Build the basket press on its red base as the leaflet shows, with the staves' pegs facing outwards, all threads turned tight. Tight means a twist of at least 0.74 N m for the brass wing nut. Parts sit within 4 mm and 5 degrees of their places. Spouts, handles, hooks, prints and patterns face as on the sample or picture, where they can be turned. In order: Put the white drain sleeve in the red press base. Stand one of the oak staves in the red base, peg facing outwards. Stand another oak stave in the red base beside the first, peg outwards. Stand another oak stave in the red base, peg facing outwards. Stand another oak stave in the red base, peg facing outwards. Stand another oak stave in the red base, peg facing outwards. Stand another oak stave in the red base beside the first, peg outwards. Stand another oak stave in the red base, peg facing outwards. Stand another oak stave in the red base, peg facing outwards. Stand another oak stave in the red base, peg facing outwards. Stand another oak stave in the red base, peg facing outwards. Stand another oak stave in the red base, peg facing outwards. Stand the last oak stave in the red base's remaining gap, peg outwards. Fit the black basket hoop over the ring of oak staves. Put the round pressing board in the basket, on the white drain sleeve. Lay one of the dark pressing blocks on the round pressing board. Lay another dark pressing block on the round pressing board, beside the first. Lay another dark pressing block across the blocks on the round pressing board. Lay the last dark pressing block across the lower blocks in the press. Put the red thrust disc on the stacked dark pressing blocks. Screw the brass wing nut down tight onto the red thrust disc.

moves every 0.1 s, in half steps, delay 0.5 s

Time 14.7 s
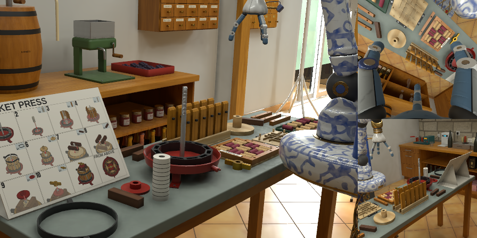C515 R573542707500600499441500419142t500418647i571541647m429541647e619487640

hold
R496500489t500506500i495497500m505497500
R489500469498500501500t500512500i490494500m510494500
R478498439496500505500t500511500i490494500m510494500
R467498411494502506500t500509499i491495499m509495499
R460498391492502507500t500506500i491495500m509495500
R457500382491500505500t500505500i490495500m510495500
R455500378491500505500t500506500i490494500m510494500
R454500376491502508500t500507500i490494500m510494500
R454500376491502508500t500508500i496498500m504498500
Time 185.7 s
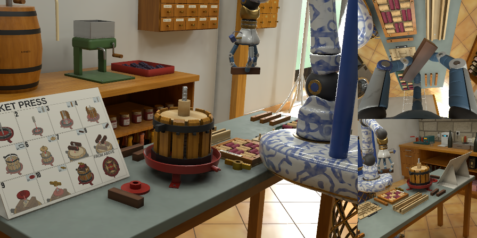C515 R567568702500600500473500596044t500481646i531518646m469518646e610486639

R434496388497478499500
R432500389497478499500
R434500388498480501500
R434500388498480501500
R433500386498480501500
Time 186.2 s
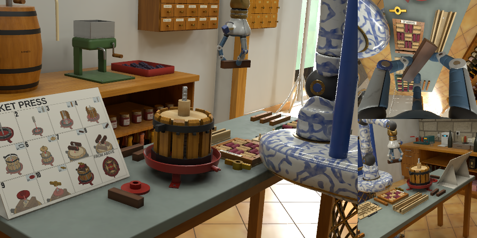C515 R553559672500600501454500589044t500481646i531518646m469518646e619484627

R431502387498478501500
R432508389498478501500
R436518391497480502500
R446546409497484502500
R460568433498488501500
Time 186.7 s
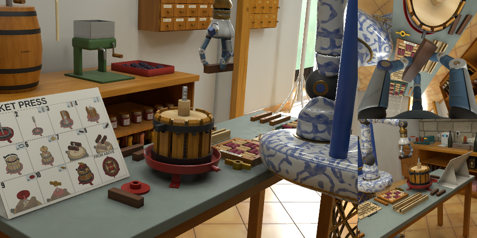C515 R537559646501600501439500580044t500481646i531518646m469518646e615484626

R478566462498492501500
R491552484
R498528497
hold
hold
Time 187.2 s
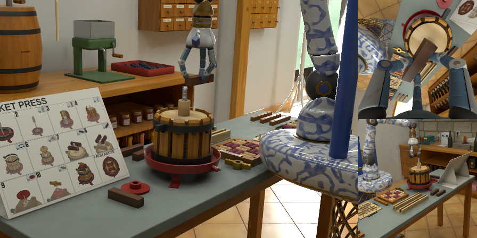C515 R519566616501600501425500566044t500481646i531518646m469518646e599487628

hold
R495510503498500501500
R490520506
R491528505
R497534502500498500500
R500542500
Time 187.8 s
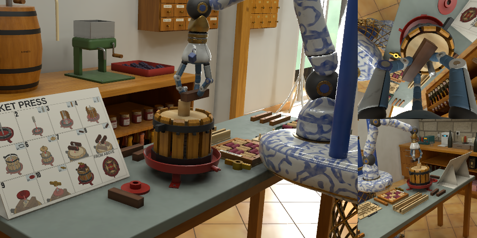C515 R517576613501600500424500564044t500481646i531518646m469518646e593488629

R500544500
R502538499
R502524499
R501510502
hold
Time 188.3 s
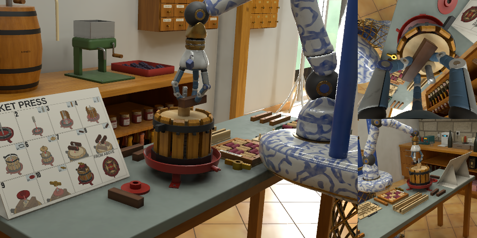C515 R516581613501600500423501564044t500481646i531518646m469518646e590489630

R500500500
hold
hold
hold
Rt500501500i500500501m500500501
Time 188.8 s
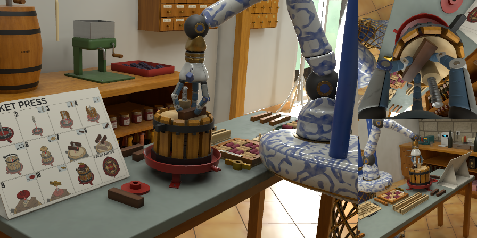C515 R516590613501600500423501564044t500481646i531518646m469518646e587491630

R500500500t500499500i499500500m501500500
Ri501500500m499500500
Rt500499499i502500499m498500499
R500498500t500499500i503501500m497501500
Rt500498500i504501500m497501500
R499498503t500487500i507504500m493504500
R498496504t500484500i505503500m494503500
R497482502i503502500m497502500
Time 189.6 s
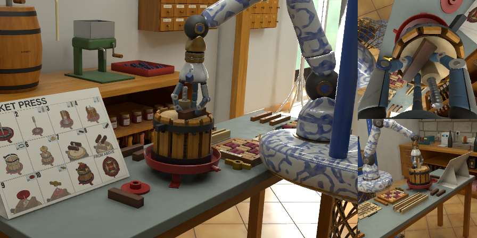C515 R516590613500600500423500564046t500479646i531519646m469519646e587491630

R498460501i499500501m500500501
R500428500i497499501m502499501
R498404504i496498500m503498500
R485394518m504498500
R467398535499498498500
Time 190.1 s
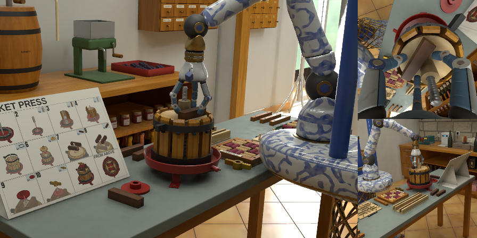C515 R515589614501600500423501564066t500465646i538522646m462522646e587491630

R444426559499494498500i499499500
R426458576501494497500
R416482586502494499500
R414498590500492500500
R415508592500492500500
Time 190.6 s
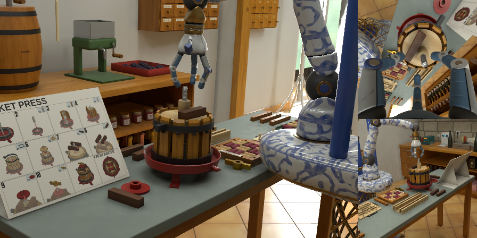C515 R513567616500600500423500563063t500461646i534520647m465520646e592489630

R417518591501494502500
R426544579501494502500
R440574563
R462602541503498501500
R482618520
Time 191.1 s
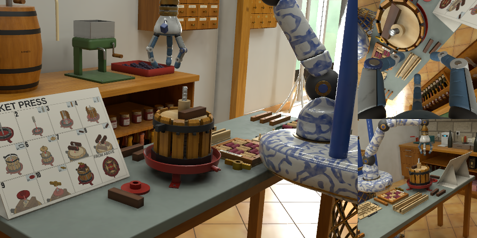C515 R492558638502600499419502558062t500461646i534520647m466520646e575497637

R496624505501498502500
R500626500
R500624500
R500620500
R502616499
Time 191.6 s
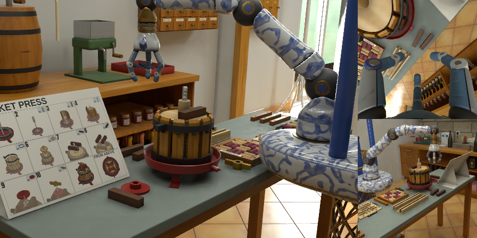C515 R477573654502600499417502555062t500461646i534520647m466520646e557514645

R502606499
R502580499
R502552499
R502524499
Re501504509
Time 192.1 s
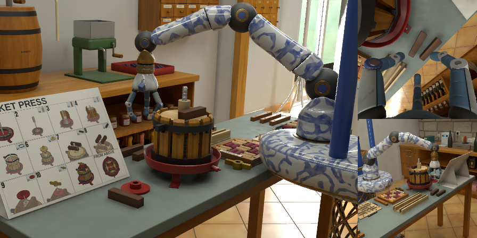C515 R477610654502600499416502555062t500461646i534520647m466520646e553520648

hold
hold
Rt500509500
Rt500510500
hold
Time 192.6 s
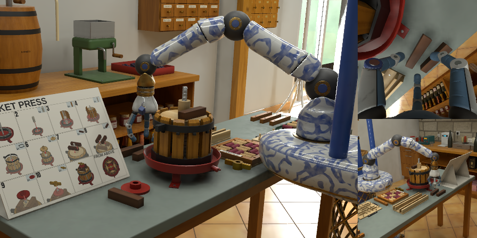C515 R478626654502600500416502555062t500461646i534520647m466520646e549526649

hold
R500500500
hold
hold
hold
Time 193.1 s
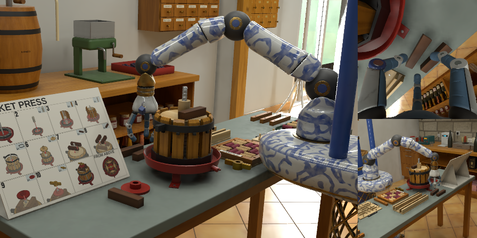C515 R478626654501600499416501554056t500470646i534520647m466520646e549526650

hold
R499518503
R498536504
R497542502500502500500
R498540501
R501536502
R501530502
R500516500
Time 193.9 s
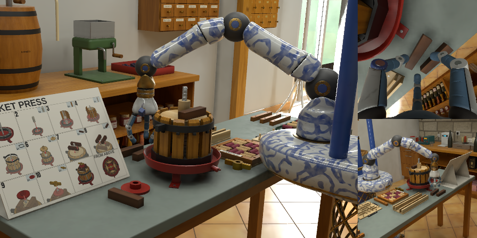C515 R477628654501600500416501555055t500471646i534520647m466520646e549527650

R500504500
hold
hold
Rt500511500i497498500m503498500
hold
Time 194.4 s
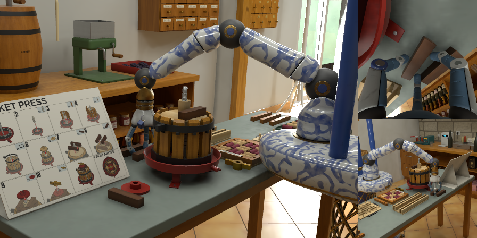C515 R477638655501600499417502555055t500471646i534520647m466520646e546533650

Rt500509500
Rt500507500
Rt500509500i498498500m503497501
Rt500511499i497497500m504496501
Rt500511497i497495499m505494500
Rt500511494i496493498m505492498
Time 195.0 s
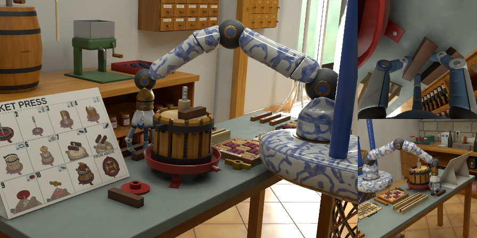C515 R477639655501600500417501555047t500479647i532519647m468519646e546533650

Rt500510492i496490498m506490497
Rt500508491i496488497m505489496
hold
hold
R500480500
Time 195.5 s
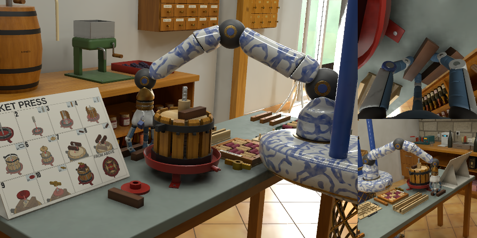C515 R477638655501600500417501555045t500483649i531520647m469520648e546533650

R500454500
R502424499
R500398500
R500382500
R502376499500498500500
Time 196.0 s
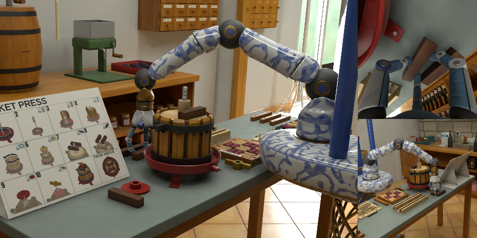C515 R477638655501600500417501555044t500480645i531517646m470517646e546533650

R506378494500484500500
R510386489500470500500
R514412485500454500500
R518438480499442498500
R520456479501438497500
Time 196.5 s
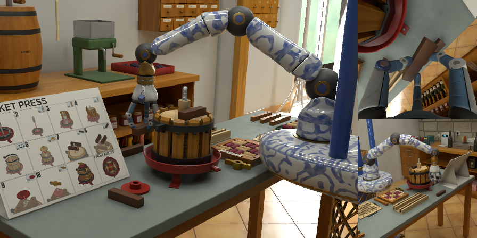C515 R477613655501600500417501555044t500480645i531516646m470517646e552523649

R520466479502438499500
R517472478500438500500
R517478478499438498500
R518482480499438498500
R520484479500438500500
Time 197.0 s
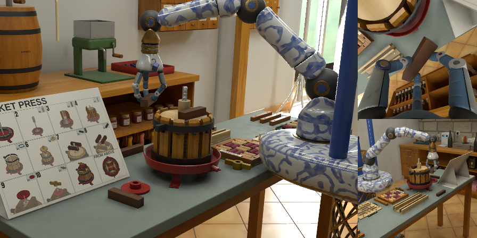C515 R480589651500600499402501519044t500480645i531516646m470517646e560512647

R520484479500438500500e518488510
R520486479499438498500
R517488478499438498500
R519488477500438500500
R520488479500438500500
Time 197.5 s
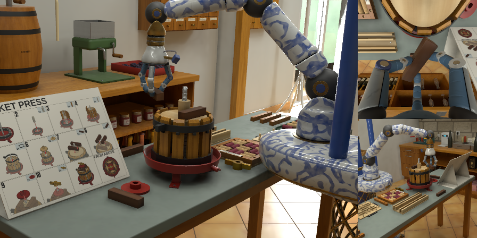C515 R485582645501600499408501460044t500480645i531516646m470517646e565507647

R520488479500436500500
R518490480500438500500
R517490478499438498500
R519490477499438498500
R519488477500438500500
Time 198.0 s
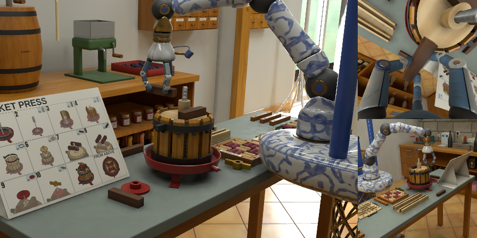C515 R490579639501600499441500419044t500480645i531516646m470517646e570504649

R520488479500438500500
R518490480500438500500
R518492480498438501500
R520492479497438499500
R518494480499440498500
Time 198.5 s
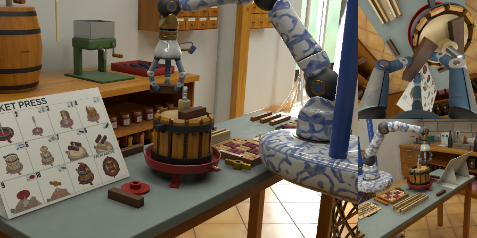C515 R496576633501600499503499400044t500480645i531516646m470517646e573501650

R515498482500446500500e504500511
R511506487500464500500e503502512
R508512493500482500500
R503510498500492500500
hold
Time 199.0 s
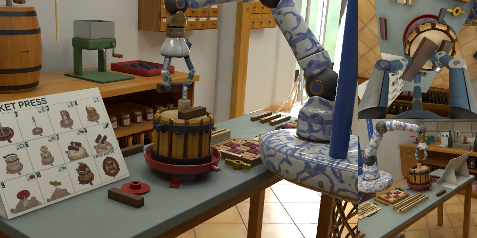C515 R501574627501600499559498419044t500480645i531516646m470517646e577499651

hold
hold
R500510496
R501522495
R501532497
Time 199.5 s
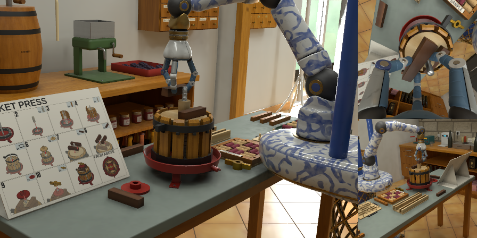C515 R503575625501600499577498436044t500480645i531516646m470517646e578500653

R500536500
R500542500
R502546499
R502536499
R500522500
R500512500
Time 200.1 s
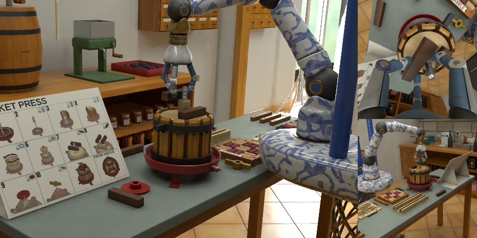C515 R503580624501600499577498436044t500480645i531516646m470517646e577500653

hold
hold
hold
R500500500t500502501i500501500m500501500
Rt500501500i499500500m501500500
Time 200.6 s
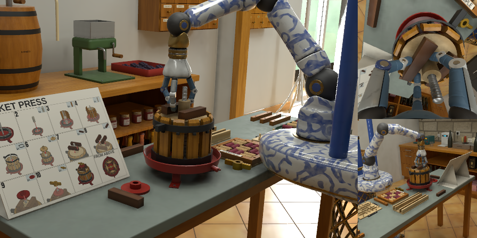C515 R503590624501600499576498436044t500480645i531516646m470517646e574503655

Rt500499500i501500500m499500500
R500498500t500499499i502500500m498500500
Rt500498499i503500500m497500500
Rt500498499i503501500m497501500
R502500499t500487500i506504500m494503500
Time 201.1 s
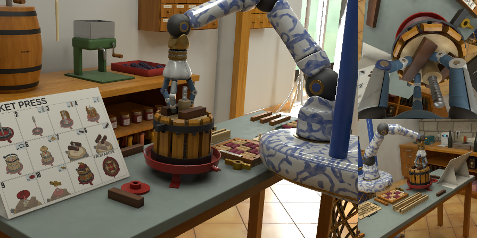C515 R503590624501600499577498436045t500479645i531517646m470517646e574503655

R503496498t500485501
R503482498i502503500m497502500
R500466500t500495501i499500500m501500500
R494456501i497499501m502499501
R482454506i496498500m503498500
